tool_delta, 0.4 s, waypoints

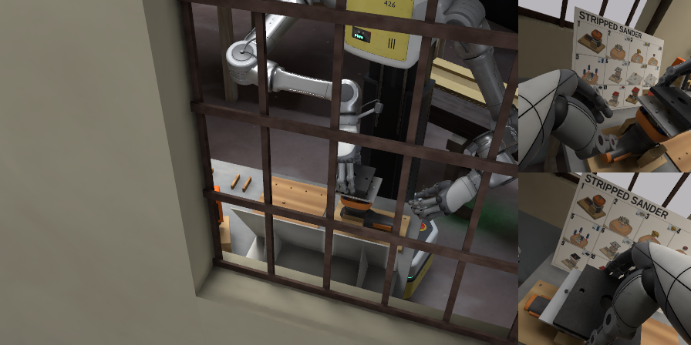R 219 1175 1269, 23 97 -7, -38 2 -92, 98, tips 9 -10 133, 25 104 135, 6 105 135, -11 105 132. L 387 1211 1205, -71 57 42, 51 0 86, 27, tips 15 -29 134, 24 -72 136, 6 -72 135, -11 -73 131. Base. Camera 1358, -3 67 74, 100 4 0

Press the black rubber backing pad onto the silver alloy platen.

R524502507499501500485t498517502i499491502m500495500r500498500 L500500500500500500501t500500500i500499500m500500500 B500500500
